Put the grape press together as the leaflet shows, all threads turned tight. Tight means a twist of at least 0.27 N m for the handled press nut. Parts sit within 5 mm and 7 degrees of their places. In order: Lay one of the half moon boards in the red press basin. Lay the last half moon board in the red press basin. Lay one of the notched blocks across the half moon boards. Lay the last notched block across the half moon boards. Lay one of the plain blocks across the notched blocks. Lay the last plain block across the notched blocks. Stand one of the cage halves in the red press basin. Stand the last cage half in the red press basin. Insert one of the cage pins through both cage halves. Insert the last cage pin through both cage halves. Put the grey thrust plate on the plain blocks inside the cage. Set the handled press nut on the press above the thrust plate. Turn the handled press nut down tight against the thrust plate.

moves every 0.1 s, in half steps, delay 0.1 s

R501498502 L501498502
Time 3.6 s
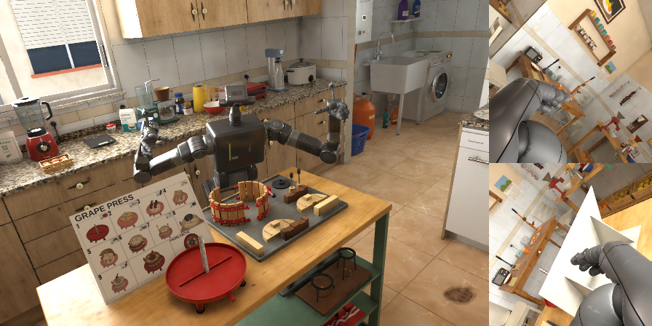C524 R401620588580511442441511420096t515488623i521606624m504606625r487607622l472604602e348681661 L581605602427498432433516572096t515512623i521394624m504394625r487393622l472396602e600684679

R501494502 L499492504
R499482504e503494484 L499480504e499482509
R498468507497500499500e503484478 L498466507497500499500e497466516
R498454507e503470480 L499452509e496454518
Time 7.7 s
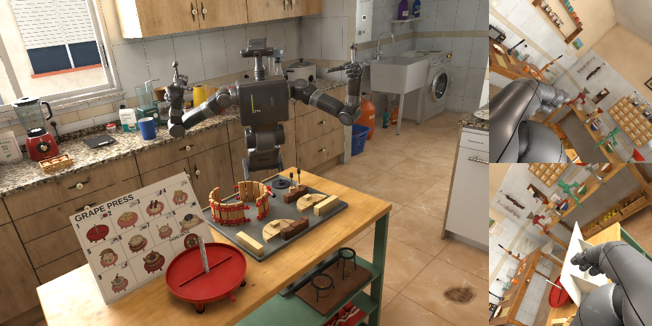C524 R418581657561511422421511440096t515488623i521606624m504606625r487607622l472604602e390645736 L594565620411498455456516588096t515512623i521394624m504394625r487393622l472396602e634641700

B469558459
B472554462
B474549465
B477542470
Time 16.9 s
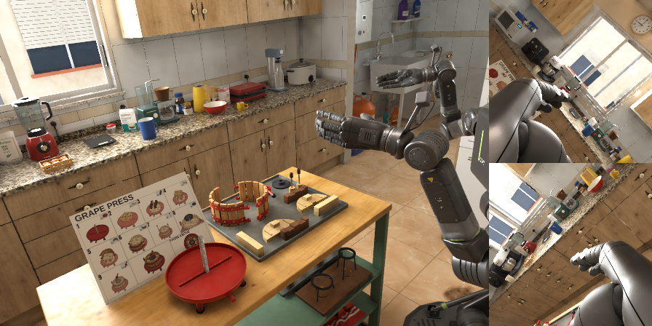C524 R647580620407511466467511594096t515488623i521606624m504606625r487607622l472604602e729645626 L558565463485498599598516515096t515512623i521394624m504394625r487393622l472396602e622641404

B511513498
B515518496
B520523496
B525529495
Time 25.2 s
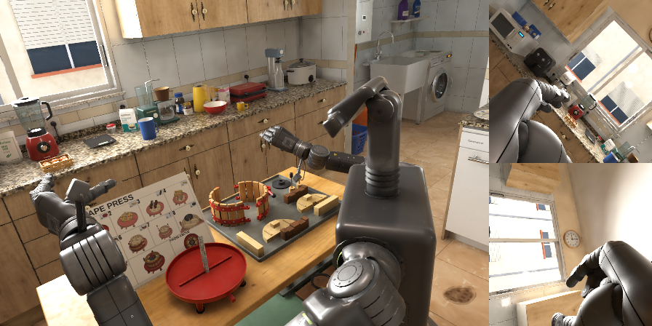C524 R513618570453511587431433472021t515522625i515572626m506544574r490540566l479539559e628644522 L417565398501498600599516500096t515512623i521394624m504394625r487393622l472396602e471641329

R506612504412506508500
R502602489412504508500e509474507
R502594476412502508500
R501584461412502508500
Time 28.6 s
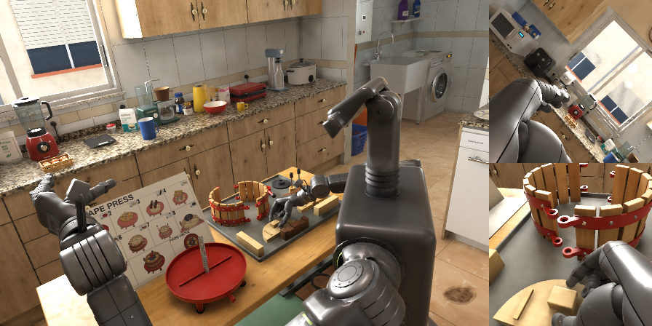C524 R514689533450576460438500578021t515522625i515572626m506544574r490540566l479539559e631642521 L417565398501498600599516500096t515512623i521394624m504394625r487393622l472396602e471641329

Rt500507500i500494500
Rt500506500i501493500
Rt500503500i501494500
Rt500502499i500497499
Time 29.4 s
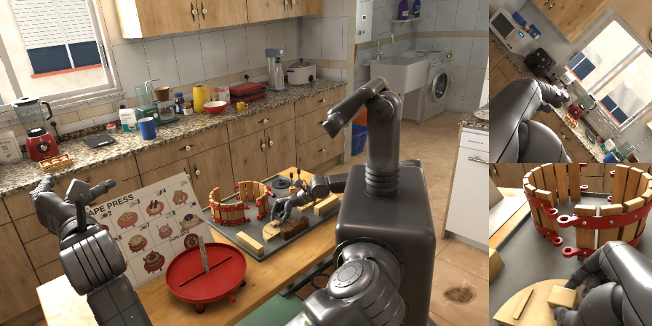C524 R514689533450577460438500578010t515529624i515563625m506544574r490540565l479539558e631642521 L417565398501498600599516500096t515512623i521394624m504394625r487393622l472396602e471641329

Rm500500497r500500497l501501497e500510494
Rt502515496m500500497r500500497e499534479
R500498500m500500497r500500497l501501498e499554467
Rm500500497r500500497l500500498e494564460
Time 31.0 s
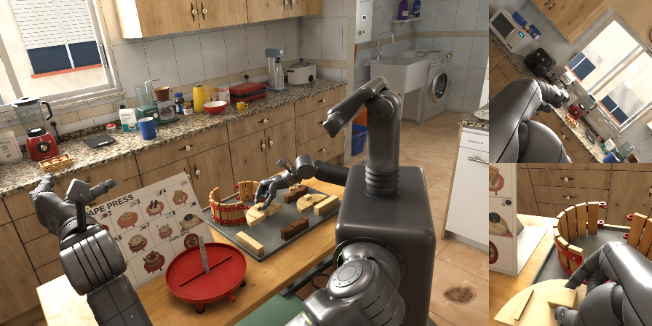C524 R499664527450577460438500578010t515530624i515563625m506545563r490542556l478541551e615655524 L417565398501498600599516500096t515512623i521394624m504394625r487393622l472396602e471641329

R400504447500502500500e387524522
R399510439e377550495
R400510430
R403508426
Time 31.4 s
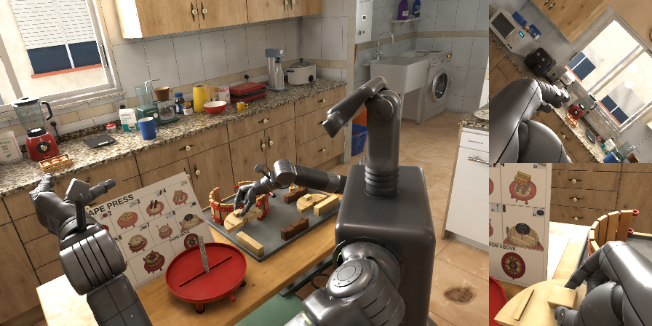C524 R479664516450577460438500579010t515530624i515563625m506545563r490542556l478541551e593658530 L416565398501498600599516500096t515512623i521394624m504394625r487393622l472396602e471641329

R410508422
R415508418
R423508415500502500500
R428510411
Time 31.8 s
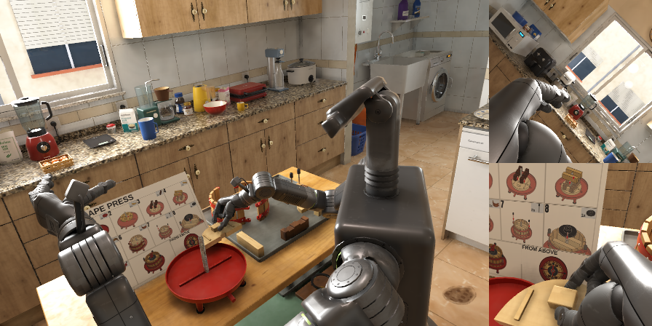C524 R460667500450577460438500579010t515530624i515563625m506545563r490542556l478541551e569667522 L416565398501498600599516500096t515512623i521394624m504394625r487393622l472396602e471641329

R440512417
R453514428
R468512448e462508467
R480510463e475504479
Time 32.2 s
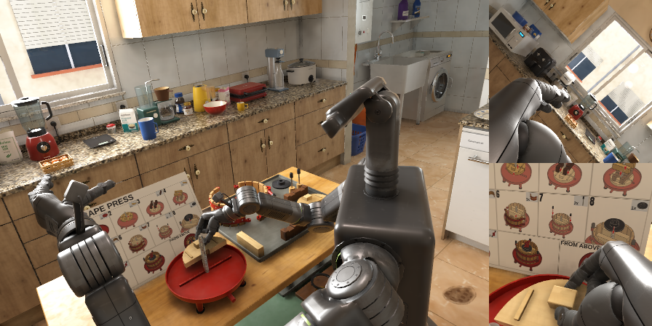C524 R448670484450577461439500579010t515530624i515563625m506545563r490542556l478541551e553672510 L416566398501498600599516500096t515512623i521394624m504394625r487393622l472396602e471641329

R491504480
R497500492
hold
hold
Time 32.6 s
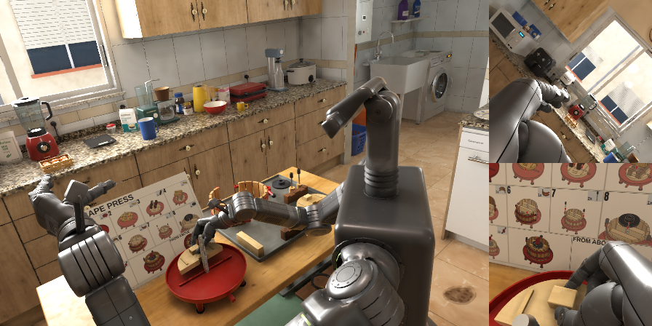C524 R445671480450577461439500579010t515530624i515563625m506545563r490542556l478541551e549673507 L416565398501498600599516500096t515512623i521394624m504394625r487393622l472396602e471641329

hold
hold
hold
R505496502
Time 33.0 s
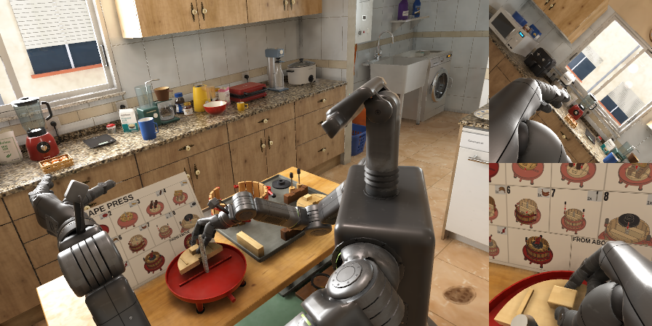C524 R446671480450577461439500579010t515530624i515563625m506545563r490542556l478541551e549673507 L416565398501498600599516500096t515512623i521394624m504394625r487393622l472396602e471641329

hold
R505498502
hold
hold
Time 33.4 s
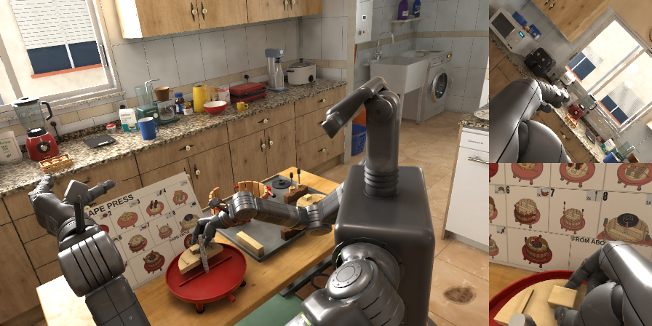C524 R446671480450577461439500579010t515530624i515563625m506545563r490542556l478541551e550673507 L416565398501498600599516500096t515512623i521394624m504394625r487393622l472396602e471641329

R506504498
R509512495499502503500
R510520492497502503500
R510522492498502505500
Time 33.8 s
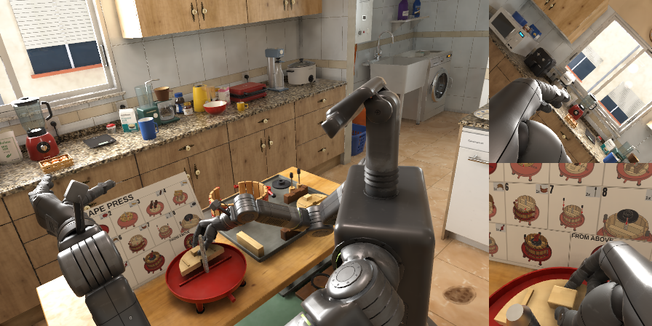C524 R447673480449577461439500579010t515530624i515563625m506545563r490542556l478541551e551674506 L416566398501498600599516500096t515512623i521394624m504394625r487393622l472396602e471641329

R508520493
R507518495
R504510499
R504506501
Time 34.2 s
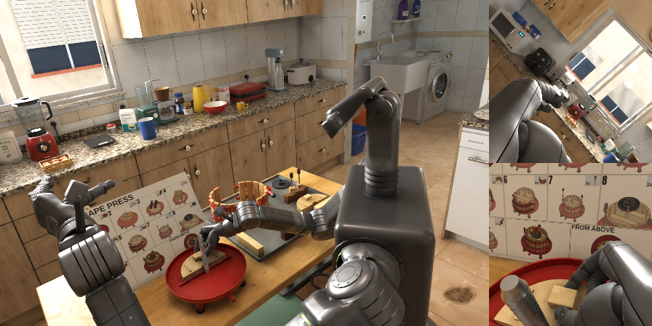C524 R448677478447575461440500580010t515530624i515563625m506545563r490542556l478541551e554676505 L416565398501498600599516500096t515512623i521394624m504394625r487393622l472396602e471641329

hold
R503500501500502500500
hold
hold
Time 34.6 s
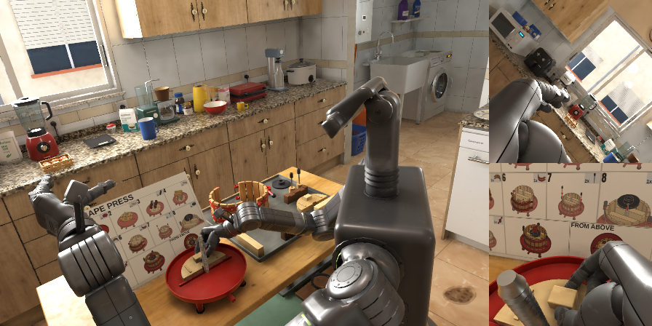C524 R448678478447575461441500580010t515530624i515563625m506545563r490542556l478541551e555677504 L416565398501498600599516500096t515512623i521394624m504394625r487393622l472396602e471641329

Rt502511497i502489497r500501500
Rt501504499i501496499
Rt500499500i500501500r500499500
Rt499499500r500499500
Rt499498500i499502500
Rt500498500i500502500
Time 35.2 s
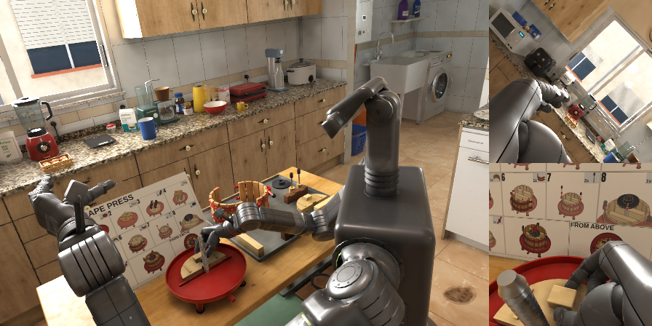C524 R448678478447575461441500580012t516528624i515565625m506545563r490541556l478541551e555677504 L416565398501498600599516500096t515512623i521394624m504394625r487393622l472396602e471641329

Rt499494500i500506500m500500502r500500501l500499501
Rt499492500i500506500m500501504r500499502l501498503
Rt499492500m500498507r500499506l500499505
Rt499494500m500498508r500499504l500499504
R502496499t499496500m500497505r500500503
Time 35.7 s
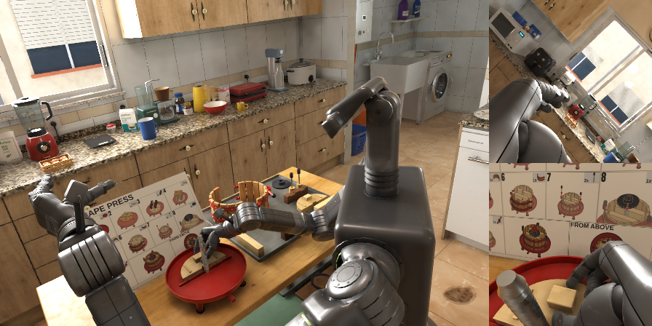C524 R448678478447575461441500580022t515522624i515571625m506545567r490540559l479539554e555677504 L416566398501498600599516500096t515512623i521394624m504394625r487393622l472396602e471641329

R502482499m500499503r500500502l501500502
R506466504t499499500m500500502r500500502
R522460520504500494500t500502500r500500502l501500502
R541466538510500486500t500503500r500500502l500500502e503474539
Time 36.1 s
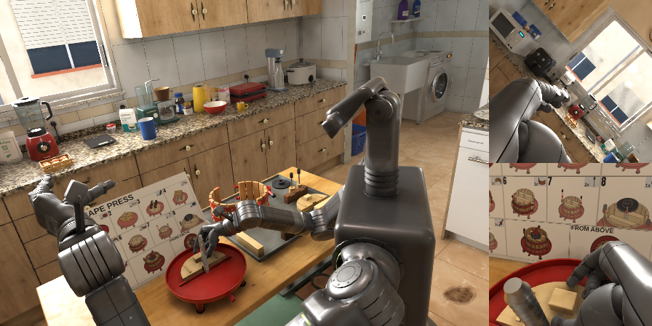C524 R448675478447575461441500580024t515518624i515572626m506543573r490540563l479539557e553676505 L416566398501498600599516500096t515512623i521394624m504394625r487393622l472396602e471641329

R563474556514498480500m500501501r500500502e518468555
R576484568517498477500r500500502l500500502e530466559
R580488575518500474500t500501500e537466557
R580488573520500474500e538462552
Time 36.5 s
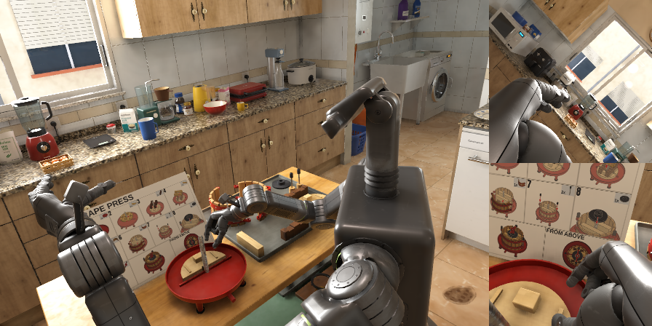C524 R459671489457585468440500580022t515521624i515572626m506543574r490540565l478539559e557670514 L416566398501498600599516500096t515512623i521394624m504394625r487393622l472396602e471641329

R580488573520500472500e540460552
R579492571520500472500e543460548
R580490573518500472500e547458547
R580490573520500474500
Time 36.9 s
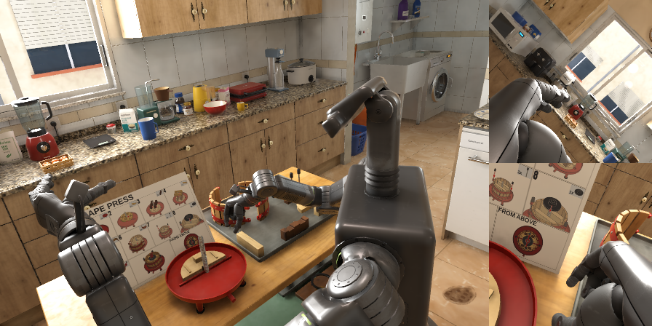C524 R474669502472594479441500580022t515521624i515572626m506544574r490540566l479539560e565663525 L416565398501498600599516500096t515512623i521394624m504394625r487393622l472396602e471641329

R579492571520500474500
R579492571520498472500
R579492571518500472500
R580492573518500474500
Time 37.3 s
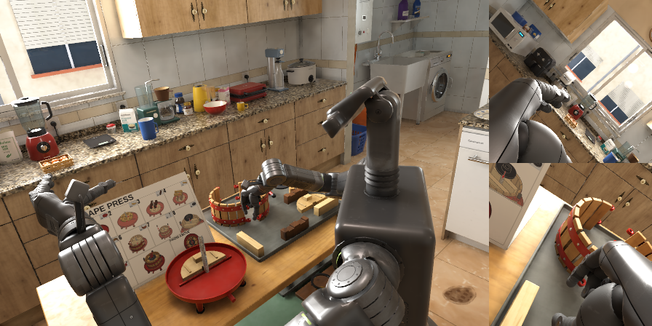C524 R493668520493600495440500580022t515521624i515572626m506544574r490540566l479539560e576654533 L416565398501498600599516500096t515512623i521394624m504394625r487393622l472396602e471641329

R577498572520500474500
R577504572520500474500
R579510571520500474500
R578514570518500474500e569422515
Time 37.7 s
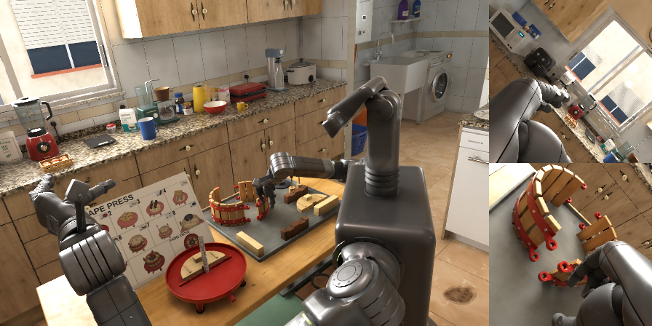C524 R509668536511599508440500580022t515521624i515572626m506544574r490540566l479539560e590642539 L416565398501498600599516500096t515512623i521394624m504394625r487393622l472396602e471641329

R576520570518500474500
R574526571518500474500
R576530570520500474500
R576530568518500474500
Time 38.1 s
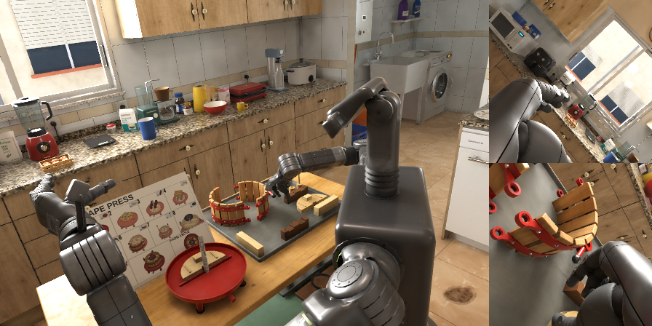C524 R524671550527594520440500580022t515521624i515572626m506544574r490540566l479539560e603625541 L417565398501498600599516500096t515512623i521394624m504394625r487393622l472396602e471641329

R576530568518500474500
R572528565519500476500
R563526558518500479500
R554520549513500483500
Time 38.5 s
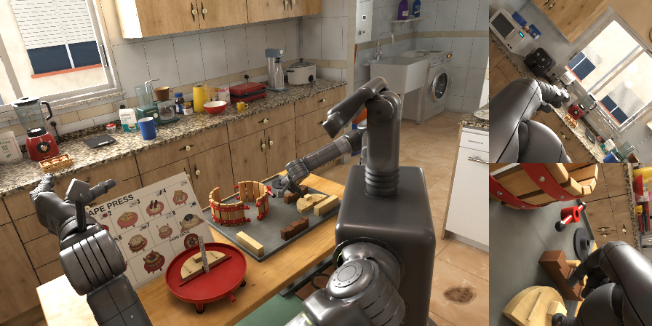C524 R542678566545583533440500580022t515521624i515572626m506544574r490540566l479539560e607607541 L417565398501498600599516500096t515512623i521394624m504394625r487393622l472396602e471641329

R538516535510500486500
R525508523507500491500
R512504510
hold
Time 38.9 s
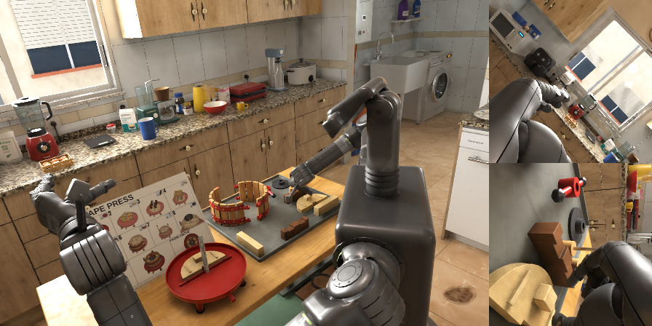C524 R550681574553576539440500580022t515521624i515572626m506544574r490540566l479539560e607603541 L417565398501498600599516500096t515512623i521394624m504394625r487393622l472396602e471641329

hold
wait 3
R499498496
hold
R499498496
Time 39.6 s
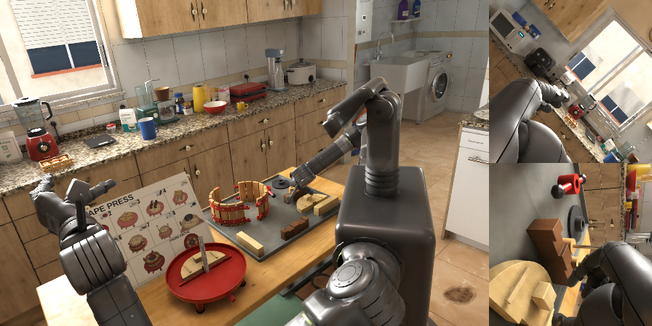C524 R551682575553575540440500580022t515521624i515572626m506544574r490540566l479539560e607602541 L417565398501498600599516500096t515512623i521394624m504394625r487393622l472396602e471641329

hold
hold
R500506500501500497500
R500516500
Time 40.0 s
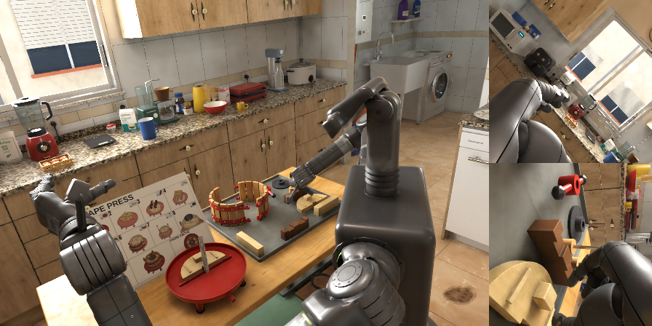C524 R551682575553575540440500580022t515521624i515572626m506544574r490540566l479539560e607603541 L417565398501498600599516500096t515512623i521394624m504394625r487393622l472396602e471641329

R500526500
R500528500
R500524500
R502516499
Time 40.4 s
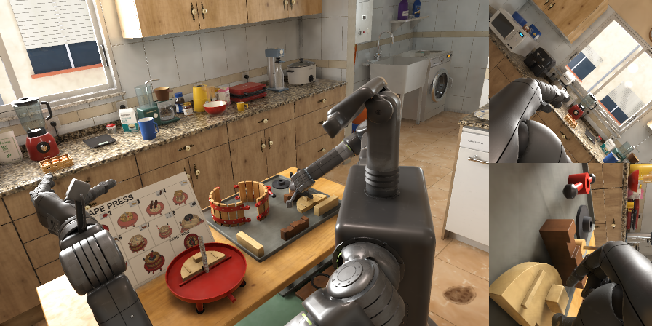C524 R551686575554574540440500580022t515521624i515572626m506544574r490540566l479539560e607609541 L417565398501498600599516500096t515512623i521394624m504394625r487393622l472396602e471641329

R501506497
R499502498
hold
hold
